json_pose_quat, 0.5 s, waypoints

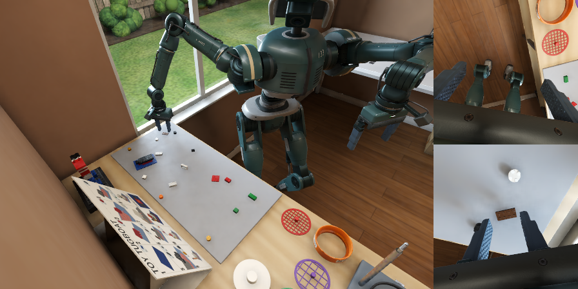R -134 -565 42, -1 0 -100, -49 -87 0, 42. L 475 21 311, 0 0 -100, 0 -100 0, 110. Base. Camera 851 -540 797, -71 18 -68, 28 96 -4
{"right": {"position": [-0.134, -0.565, 0.042], "rotation": [0.000, -0.968, 0.251, 0.003], "gripper": 0.042}, "left": {"position": [0.475, 0.021, 0.311], "rotation": [0.000, 1.000, 0.000, 0.000], "gripper": 0.110}, "base": [0.000, 0.000, 0.000]}

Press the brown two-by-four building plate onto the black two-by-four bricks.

{"right": {"position": [-0.133, -0.566, 0.019]}, "left": {"position": [0.475, 0.021, 0.310]}}
